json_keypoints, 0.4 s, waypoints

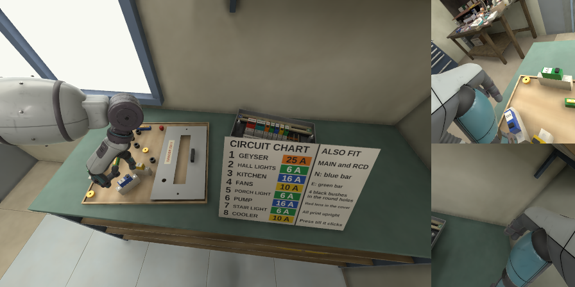R 470 -548 409, 0 0 -100, 87 -49 0, 119, tips 21 -14 152, 30 130 154, 6 130 155. L 448 348 109, 0 0 -100, 77 -64 0, 46, tips 21 -12 153, 21 -104 154, 9 -54 92. Base. Head 3 52. Camera 197 4 624, 62 3 -79, 5 -100 0
{"right": {"points": [470.3, -547.7, 529.2, 409.9, -513.2, 409.2, 530.8, -581.9, 409.1], "thumb": [21.3, -13.6, 151.9], "index": [29.9, 129.6, 153.6], "middle": [5.8, 130.3, 154.5]}, "left": {"points": [447.5, 348.6, 229.4, 473.6, 327.3, 109.5, 422.4, 369.5, 109.3], "thumb": [21.1, -12.3, 153.0], "index": [21.2, -103.5, 154.4], "middle": [8.6, -54.4, 92.4]}, "base": [0.0, 0.0, 0.000], "head": [0.051, 0.903]}

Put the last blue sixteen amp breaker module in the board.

{"right": {"points": [470.4, -547.5, 529.1, 410.0, -513.3, 409.0, 530.9, -581.9, 409.1], "thumb": [21.2, -13.5, 151.9], "index": [30.0, 129.5, 153.6]}, "left": {"points": [447.2, 348.7, 215.4, 470.4, 330.1, 95.4, 425.0, 367.5, 95.3], "thumb": [21.1, -18.3, 153.0], "index": [21.2, -97.5, 154.4], "middle": [8.6, -54.5, 92.0]}, "base": [0.2, -0.2, 0.000]}
